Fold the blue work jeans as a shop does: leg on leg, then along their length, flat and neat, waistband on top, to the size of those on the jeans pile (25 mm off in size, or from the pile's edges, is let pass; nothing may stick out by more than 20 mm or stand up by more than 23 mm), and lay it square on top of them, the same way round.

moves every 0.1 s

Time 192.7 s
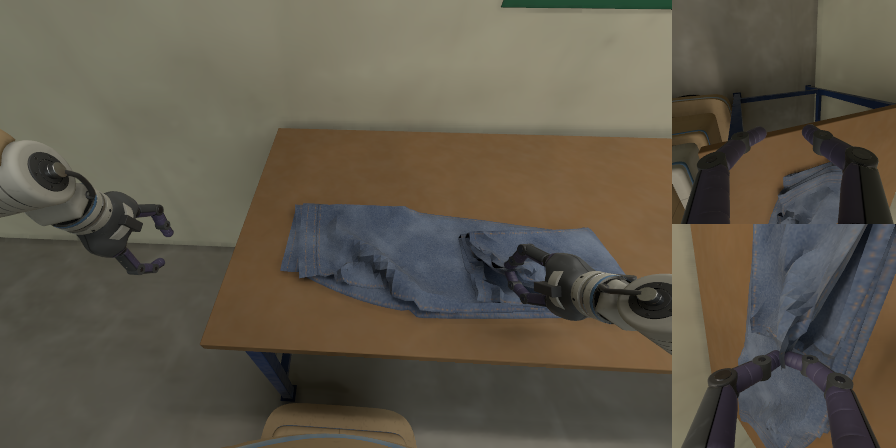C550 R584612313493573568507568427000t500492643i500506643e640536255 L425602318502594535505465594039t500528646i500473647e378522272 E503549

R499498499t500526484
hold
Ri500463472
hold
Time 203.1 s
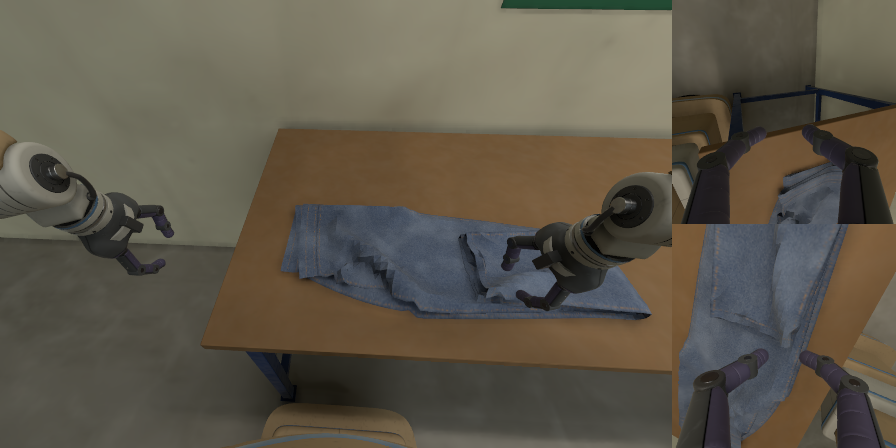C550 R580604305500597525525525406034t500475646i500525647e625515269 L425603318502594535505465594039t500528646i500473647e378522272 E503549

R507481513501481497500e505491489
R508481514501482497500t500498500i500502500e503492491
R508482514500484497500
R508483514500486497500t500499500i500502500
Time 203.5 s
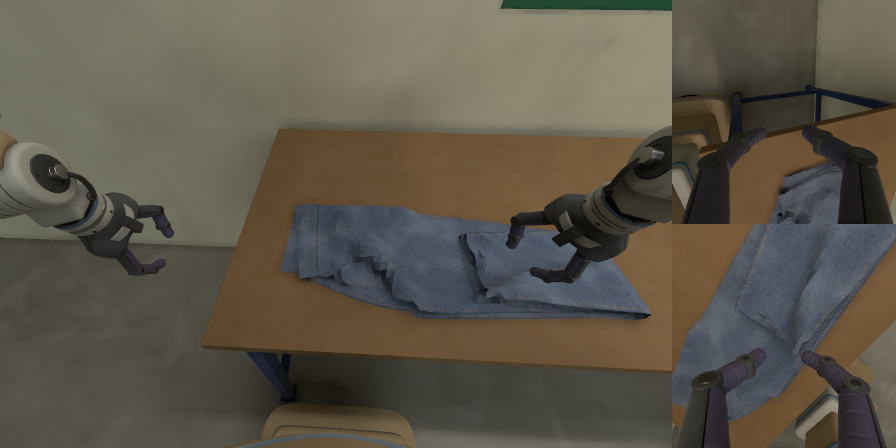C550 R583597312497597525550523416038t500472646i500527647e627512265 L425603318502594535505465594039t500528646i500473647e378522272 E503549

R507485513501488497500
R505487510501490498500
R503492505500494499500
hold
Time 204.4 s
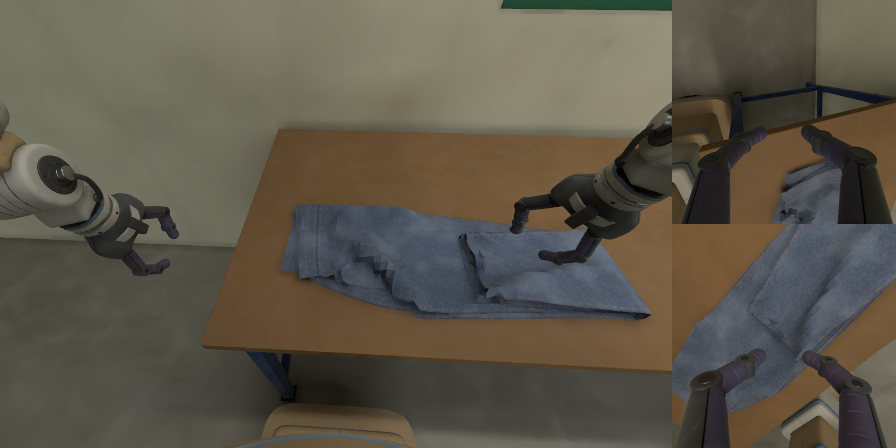C550 R585593316496597525560522423040t500472646i500528647e627510264 L429604318504594534509466593036t500527646i500474647e380522274 E503549

L521502498500508500500
L523503498499510500500
L524504499499511500500
L525504499499511500500
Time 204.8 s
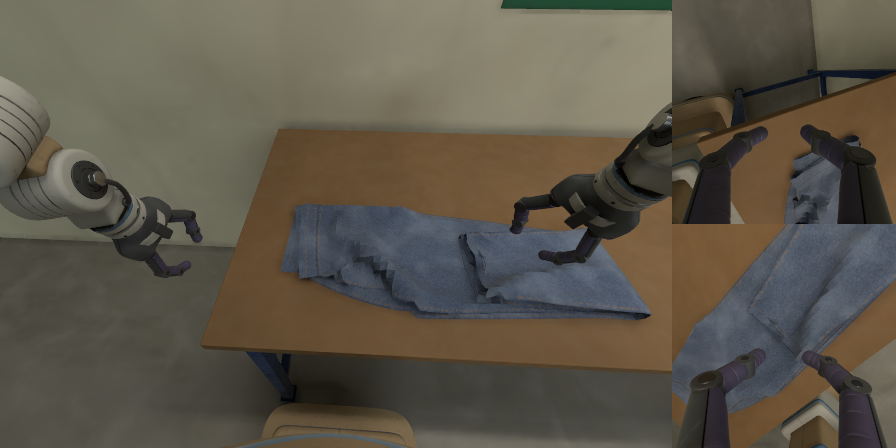C550 R585593315496597525560522423040t500472646i500528647e626510264 L437605318507594533521466592035t500526646i500474647e385522280 E503549

L526504498500511500500
L527505498500512500500
L526505499499513500500e519501514
L526505499499514500500e519501513
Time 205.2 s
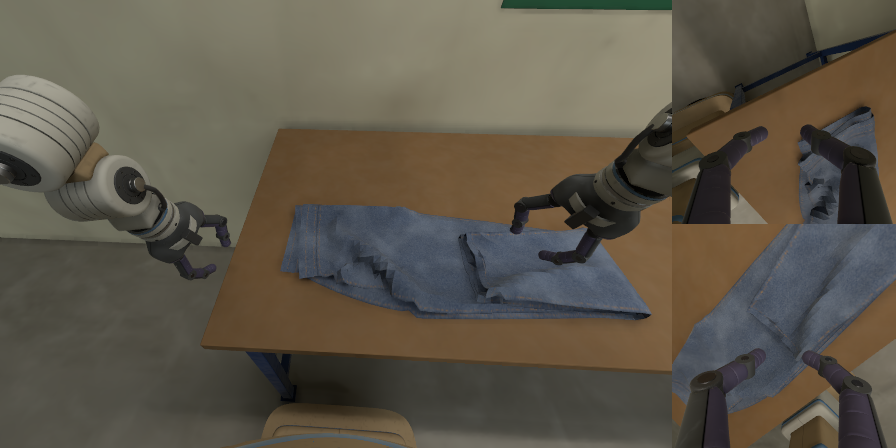C550 R585593315496597525560522423040t500472646i500528647e626510264 L449608318512595530537468587035t500526646i500474647e393522286 E503549

L526506499499514500500e516502512
L525506499500514500500
L524506499500514500500
L524506499499511500500
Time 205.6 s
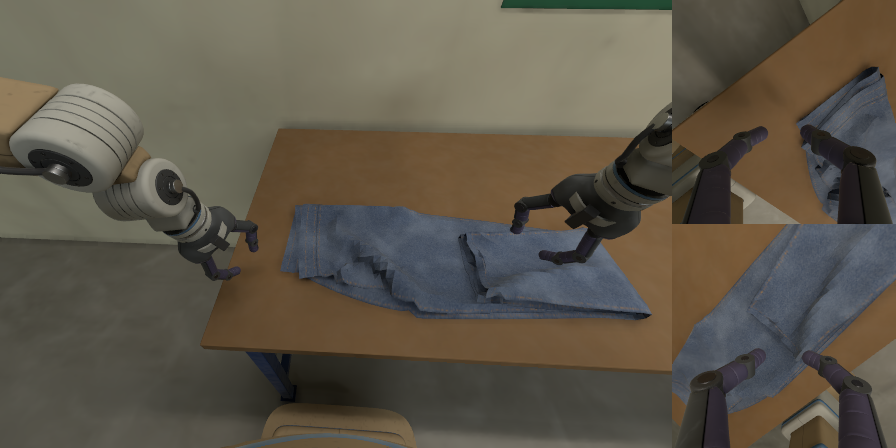C550 R585593315496597525560522423040t500472646i500528647e626510264 L461611318518595525557469576035t500526646i500474647e400523292 E503549

L523507499499508500500
L521507500499506500500
L520506500499506500500
L519506499500506501500
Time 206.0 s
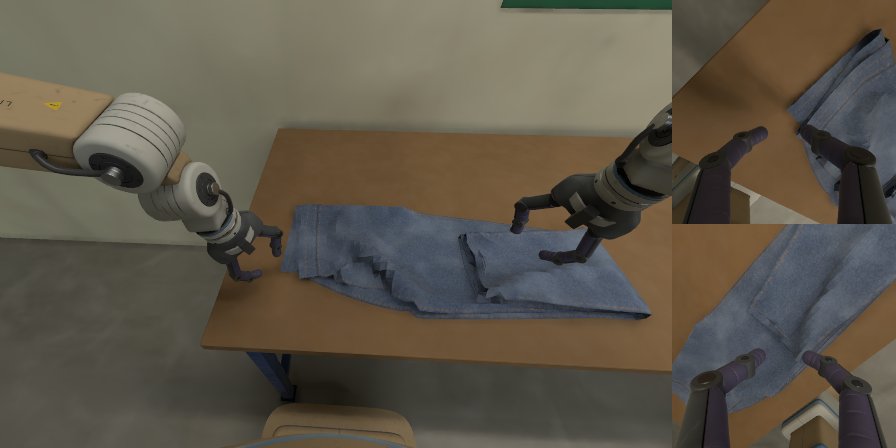C550 R585593315496597525560522423040t500472646i500528647e626510263 L471615318520596521565471570035t500526646i500474647e409525296 E503549

L517506499500506501500
L516506499500505500500
L515506499500505500500
L512506500499505501500
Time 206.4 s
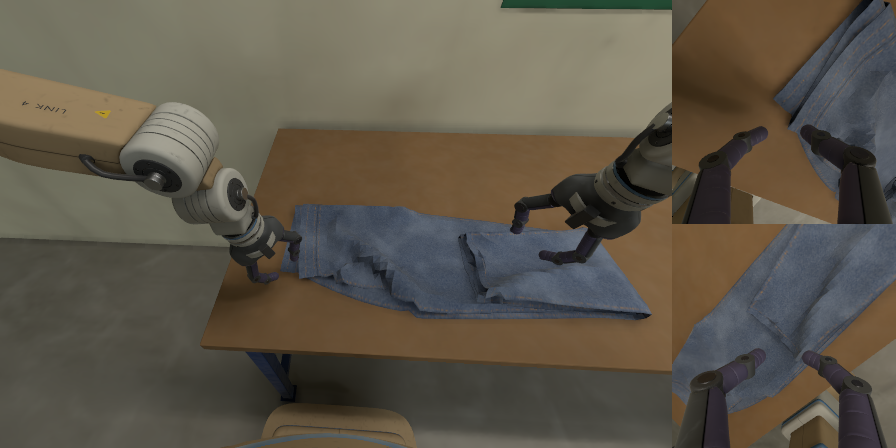C550 R585593315496597525560522423040t500472646i500528647e626510263 L479618318520596519571472565035t500526646i500474647e416527299 E503549

L510505500499504501500
L509504500500504500500
L508504499500504500500
L507504499500503500500
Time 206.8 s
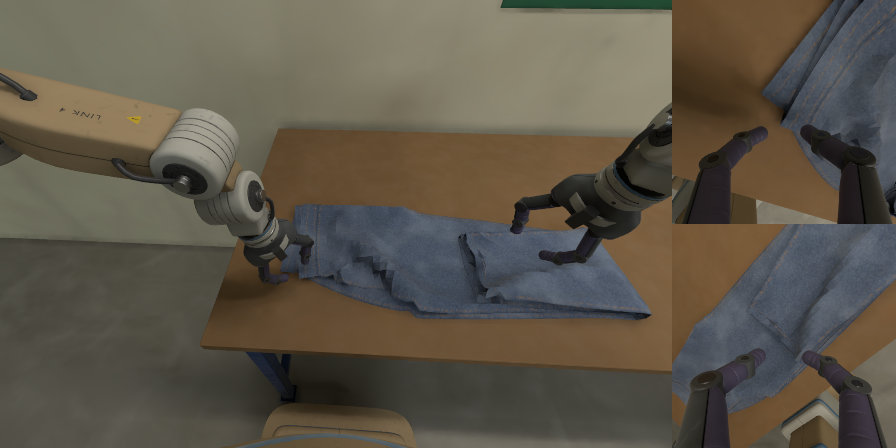C550 R585593315496597525560522423040t500472646i500528647e626510263 L483620318520596517575474561035t500526646i500475647e421529300 E503549

L505503500500503500500
L503501500
hold
hold
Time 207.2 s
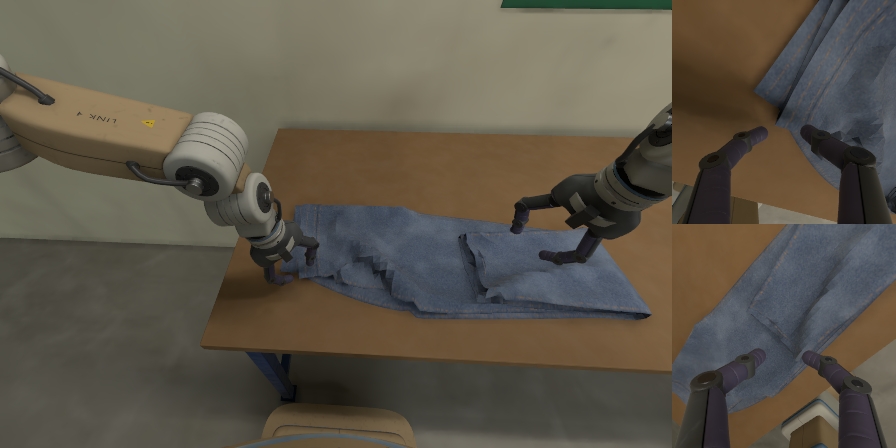C550 R585593315496597525560522423040t500472646i500528647e626510263 L485622319521597516577474558035t500526646i500474647e422530301 E503549

hold
hold
hold
L498498499
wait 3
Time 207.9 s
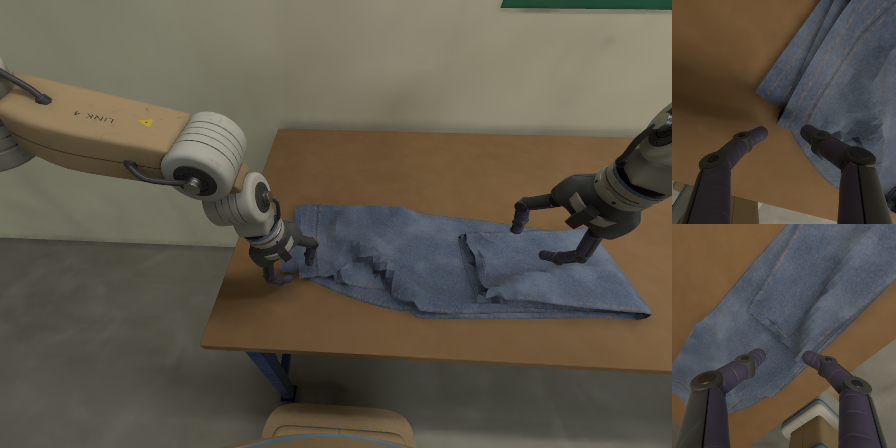C550 R585593315496597525560522423040t500472646i500528647e626510263 L485622319521597516577474558035t500526646i500474647e422530301 E503549

L499502499
L499506499
L499508499
L499509499
